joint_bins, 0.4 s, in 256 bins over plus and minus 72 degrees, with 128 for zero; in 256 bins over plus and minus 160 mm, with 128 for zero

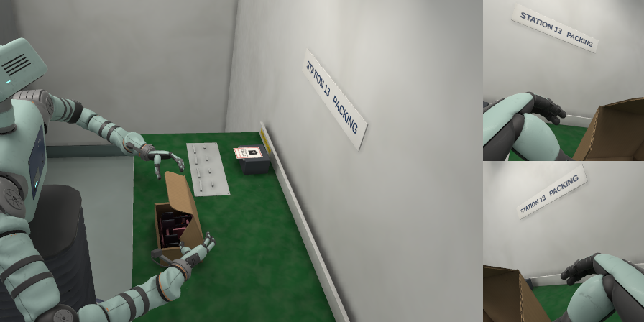R joints 38 61 -54 94 12 21 105, 526 -155 167, 6 94 -32, 96 4 29, 69, tips 13 -2 104, 18 80 106, 4 80 105. L joints 14 59 -32 114 -40 -1 156, 468 168 173, 25 -90 -35, -94 -14 -32, 69, tips 13 2 105, 18 -80 105, 3 -80 105. Torso joints 282. Base. Camera 399 -1019 1123, 21 78 -59, 98 -19 11

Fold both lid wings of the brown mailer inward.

135 127 123 125 127 129 131 218 128 128 128 128 128 128 128 128 128 143 120 123 109 127 145 124 218 128 128 128 128 128 128 128 128 128 128 128 128 128
